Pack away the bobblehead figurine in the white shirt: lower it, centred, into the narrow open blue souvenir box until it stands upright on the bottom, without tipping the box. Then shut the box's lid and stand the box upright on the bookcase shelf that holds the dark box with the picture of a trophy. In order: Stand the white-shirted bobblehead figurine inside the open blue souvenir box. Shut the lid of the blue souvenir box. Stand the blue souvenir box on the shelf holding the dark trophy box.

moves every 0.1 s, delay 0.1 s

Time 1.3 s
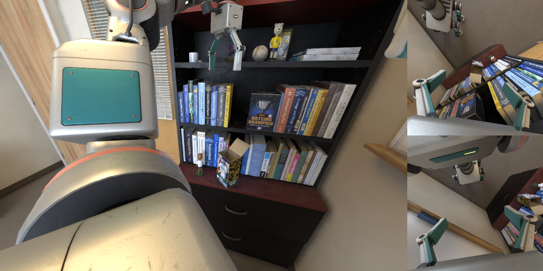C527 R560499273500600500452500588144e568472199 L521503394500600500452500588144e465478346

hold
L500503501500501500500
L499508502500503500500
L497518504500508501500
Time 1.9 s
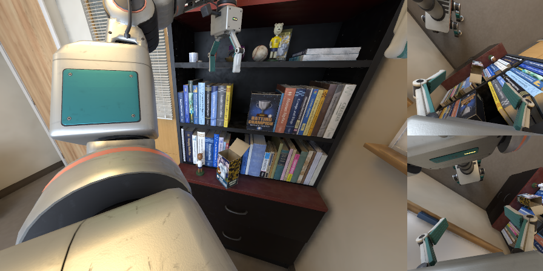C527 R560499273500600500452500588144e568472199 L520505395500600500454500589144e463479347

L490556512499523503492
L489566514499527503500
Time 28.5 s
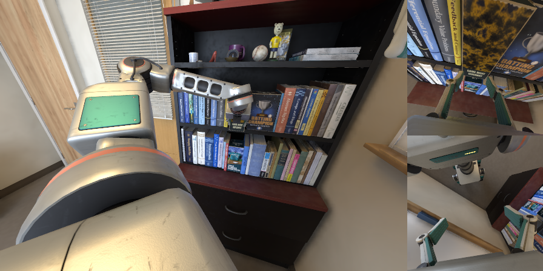C527 R560499273500600500452500588144e568472199 L546566418521564573596500472064e450507370

hold
hold
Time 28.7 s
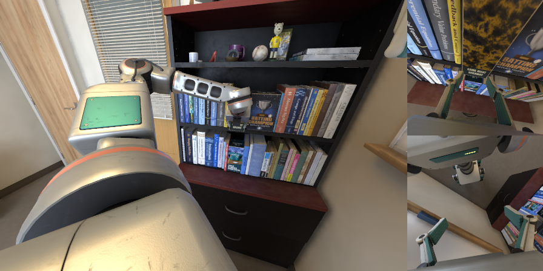C527 R560499273500600500452500588144e568472199 L546567418521565573596499472064e450508370

L500500500500500501478
hold
L500500500
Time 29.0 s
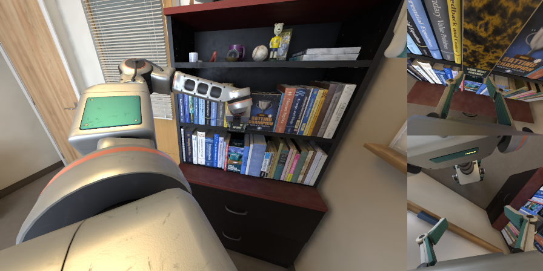C527 R560499273500600500452500588144e568472199 L546568418521565573596500472064e450508370

hold
hold
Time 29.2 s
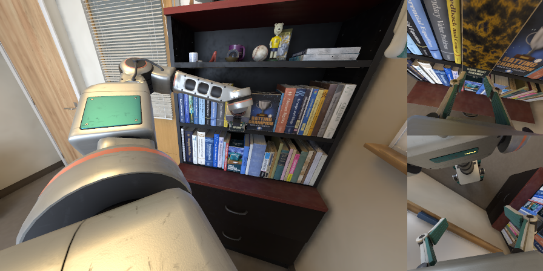C527 R560499273500600500452500588144e568472199 L546567418521565573596500472042e450508370

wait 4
L501500503
L502499506
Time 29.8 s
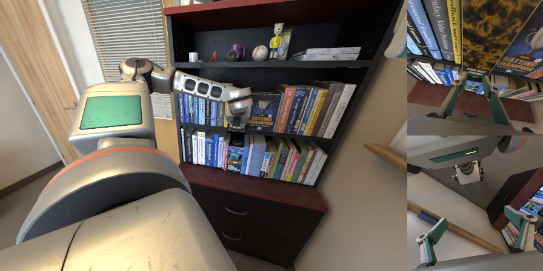C527 R560499273500600500452500588144e568472199 L546568418521565573596500472042e450508370

L503499511
L504499515
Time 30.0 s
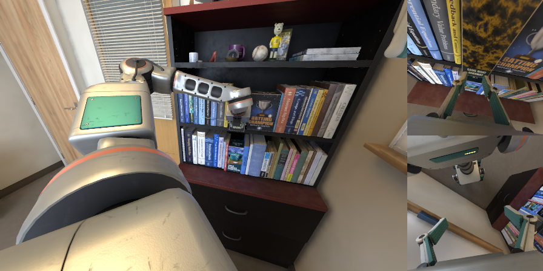C527 R560499273500600500452500588144e568472199 L547568419521565573596500472042e450508370

L505499518
L506499519
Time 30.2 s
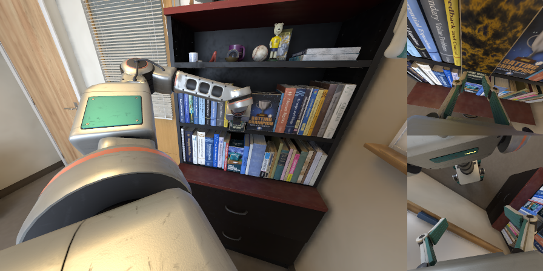C527 R560499273500600500452500588144e568472199 L547567421521565573596500472042e451508370

L506499519
L505500519
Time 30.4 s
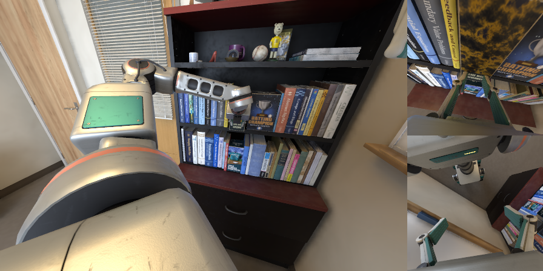C527 R560499273500600500452500588144e568472199 L548567423521565573596500473042e452509371

L505500518
L504500517
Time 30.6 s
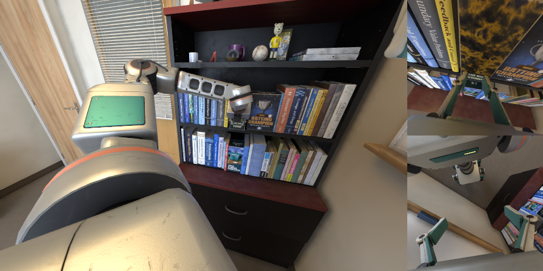C527 R560499273500600500452500588144e568472199 L549567427521565573596500473042e453509371

L504500514
L503500510
